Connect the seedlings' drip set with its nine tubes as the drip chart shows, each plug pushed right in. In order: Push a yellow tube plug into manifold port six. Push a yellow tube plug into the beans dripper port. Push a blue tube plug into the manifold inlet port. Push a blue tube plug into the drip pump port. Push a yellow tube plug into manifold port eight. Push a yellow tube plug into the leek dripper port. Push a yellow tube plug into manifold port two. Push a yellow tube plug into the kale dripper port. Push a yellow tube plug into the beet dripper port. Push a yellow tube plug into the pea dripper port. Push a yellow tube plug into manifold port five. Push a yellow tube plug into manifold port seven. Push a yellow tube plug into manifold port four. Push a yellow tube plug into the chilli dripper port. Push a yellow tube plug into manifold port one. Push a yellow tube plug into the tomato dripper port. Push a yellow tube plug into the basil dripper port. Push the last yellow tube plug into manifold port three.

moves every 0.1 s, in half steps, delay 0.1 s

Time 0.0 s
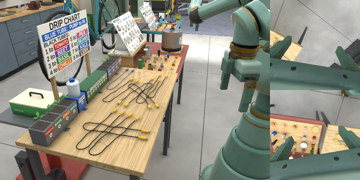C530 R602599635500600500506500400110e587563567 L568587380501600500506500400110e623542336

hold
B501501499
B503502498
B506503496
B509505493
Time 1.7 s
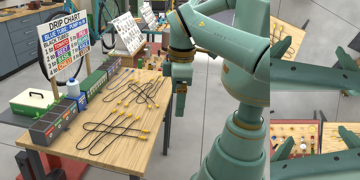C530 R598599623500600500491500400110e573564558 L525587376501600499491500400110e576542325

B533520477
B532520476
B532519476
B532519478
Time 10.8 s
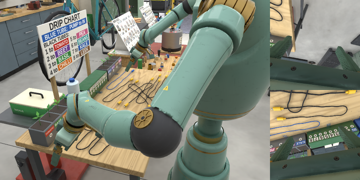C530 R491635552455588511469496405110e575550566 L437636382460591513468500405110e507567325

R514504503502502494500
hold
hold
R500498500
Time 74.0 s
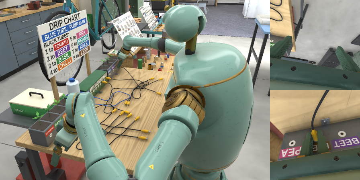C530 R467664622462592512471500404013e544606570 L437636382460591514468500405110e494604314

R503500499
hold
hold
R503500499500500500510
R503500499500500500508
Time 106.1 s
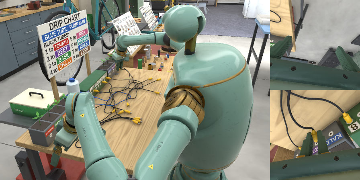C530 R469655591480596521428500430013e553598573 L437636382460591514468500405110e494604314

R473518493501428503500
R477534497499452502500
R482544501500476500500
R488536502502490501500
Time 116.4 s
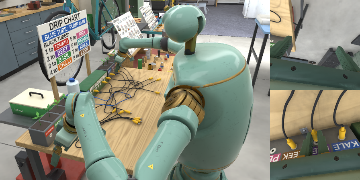C530 R465665606469595509469499405013e548605572 L437636382460591513468500405110e494604314

R481500505
R483500506
R484502507
R487502505
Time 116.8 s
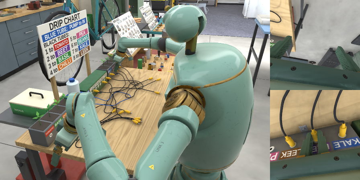C530 R463665607470595509469499405013e544605570 L438636382460591514468500405110e494604315

hold
R495502502
R497502501
R500502500
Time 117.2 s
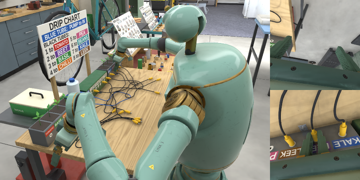C530 R462665607470595509469500405013e544605570 L438636382460591514468500405110e494604315

R503502499
hold
hold
R501500498501500498510
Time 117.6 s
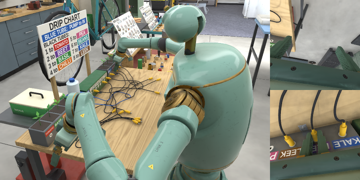C530 R462665607469595510469500405013e545605571 L437636382460591513468500405110e494604314

R501500498501500498508
R503498499
R504490500
R505478498
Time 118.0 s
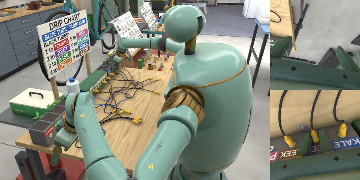C530 R463665607470595510469500405021e545605571 L437636382460591513468500405110e494604314

R510456496
R523440492500500500509
R547442485
R572456478
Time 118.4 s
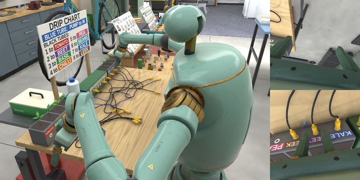C530 R467655605469595510469500405030e549602572 L437636382460591513468500405110e494604314

R583472476
R579484476
R555494481
R528498490
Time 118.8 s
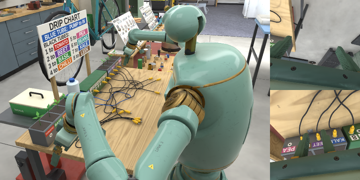C530 R483649600469594511469501405030e569599575 L437636382460591514468500405110e494604314

R510500496
hold
hold
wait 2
B500496500
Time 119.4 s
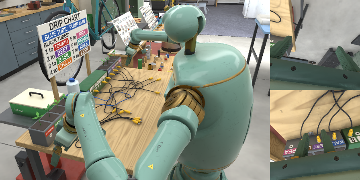C530 R485649599470595510469500405030e572599575 L437636382460591513468500405110e494604314

B500488500
B500480501
B500473501
B500465501
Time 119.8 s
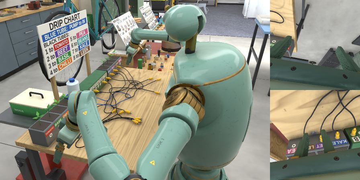C530 R486649604470595510469500405030e574599580 L439637387460591514468500405110e496604319

B501458501
B501453501
B500448501
B500445501
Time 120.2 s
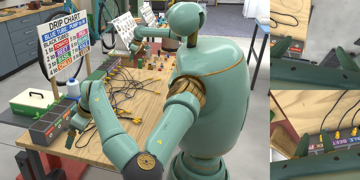C530 R491649621470595510469500405030e579599597 L444636404460591513469500405110e502604336

B500442501
B501440501
B501440501
B500441501
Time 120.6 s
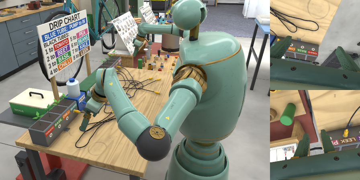C530 R499649644469595510470500405030e586599621 L452636427460591513469500405110e510604360

R503498499 B500443502
B501447501
B501452501
B500457501
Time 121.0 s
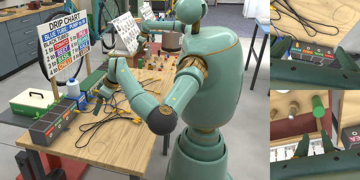C530 R506649668469595510470500405030e593599645 L460636451460591513469500405110e518604383

B500462501
B500469501
B500478500
B500486500
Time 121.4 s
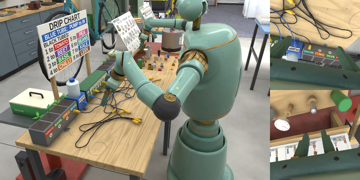C530 R510649684469595509470500405030e598599661 L466636467460591513470500405110e523604399

hold
hold
hold
hold
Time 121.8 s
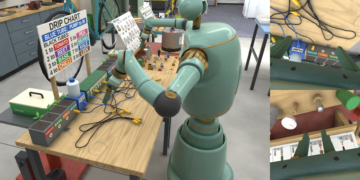C530 R511649687469595510470500405030e599599665 L467636470460591513470500405110e524604403

hold
R502500494500494500500
R502500484500482500500
R505500467500462500500
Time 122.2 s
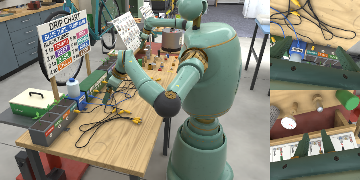C530 R511649687469595509472500404030e599599665 L466636470460591513470500405110e524604403

R507502451500440500500
R510502437500422500500
R512502429500414500500
R511504427500412500500
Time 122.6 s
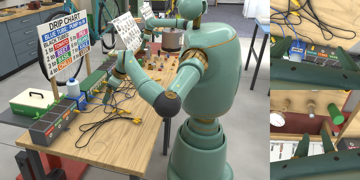C530 R513650677468595496515500401030e601599664 L467636470460591513470500405110e524604403

R511504425500410500500
R511504425500410500500
R511504427500410500500
R512504427499412497500
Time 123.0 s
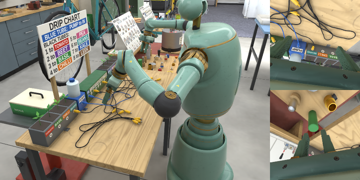C530 R515651660478595477574501432030e600601664 L467636470460591513470500405110e524604403

R513504425501412498500e460498499
R513504425500410500500
R512502427500410500500
R512504429500412500500
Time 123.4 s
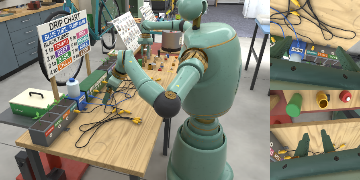C530 R518652644498595469600500495030e592601664 L466636470460591513470500405110e524604403

R512504429500412500500
R512504427500412500500
R511504427500412500500
R512504427501412498500
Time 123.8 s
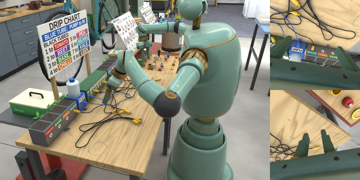C530 R520653628518595475581500559030e580603662 L466636470460591513470500405110e524604403

R512504427501412498500
R512504429500412500500
R512504429499412502500
R512504427500414500500
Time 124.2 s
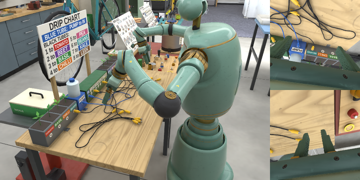C530 R522654612530595493524500597030e566605657 L466636470460591513470500405110e524604403

R512504429500414500500e436498461
R509506437498422499500e442492461
R509508447498434499500e452490465
R506520464499456502500e469504475
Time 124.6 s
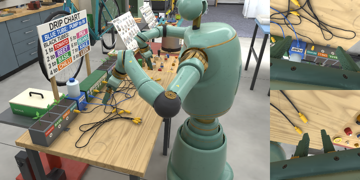C530 R525655597529595512460500592030e552605649 L466636470460591513470500405110e524604403

R504532480499478502500
R503528493498492499500
R502518501
R500508500
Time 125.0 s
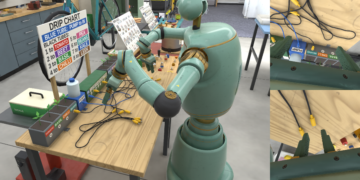C530 R525661592525595518441500581030e548608645 L466636470460591513470500405110e524604403

R500502500
hold
hold
R501504498
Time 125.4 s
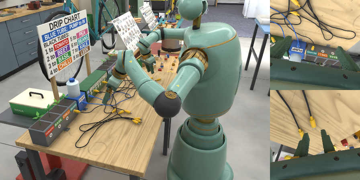C530 R525662592525595518441501581030e548609645 L466636470460591513470500405110e525604403

R500510496502502501500
R498524495
R499536497500502500500
R501542498
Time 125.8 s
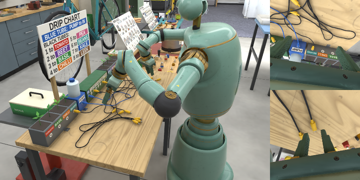C530 R525666591525595518442500581030e548611644 L466636470460591513470500405110e525604403

R501542498
R501528498
R500514500
hold
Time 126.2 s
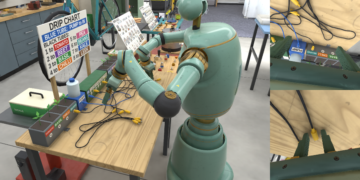C530 R525674591526595518442500582030e549618643 L466636470460591513470500405110e525604403

R502500501499500502470
hold
hold
hold
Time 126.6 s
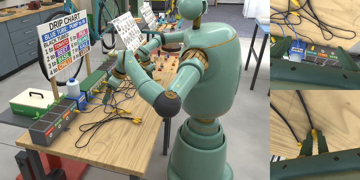C530 R525674591525595518442500582013e549619643 L466636470460591513470500405110e525604403

hold
R500490500
R500476500
R500450500500504500500
R497426503501512498500
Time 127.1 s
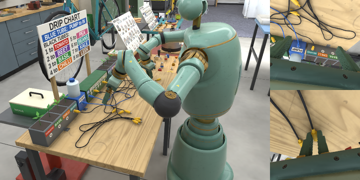C530 R525670591525595518443500582013e549617644 L466636470460591513470500405110e525604403

R488420513501534498500
R480432522501556498500
R473458528498574499500
R470482531498584499500
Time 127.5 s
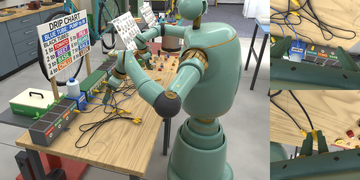C530 R521655594530595509471500596013e549603647 L466636470460591513470500405110e525604403

R467494534500588500500
R467498534500590500500
R467500534500590500500
R467500534500590500500
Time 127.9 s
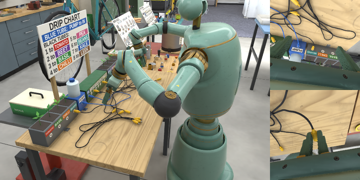C530 R514654602529595488539500592013e556600652 L466636470460591513470500405110e525604403

R467498534500588500500
R467498534500588500500
R467500534500588500500
R467500534500590500500
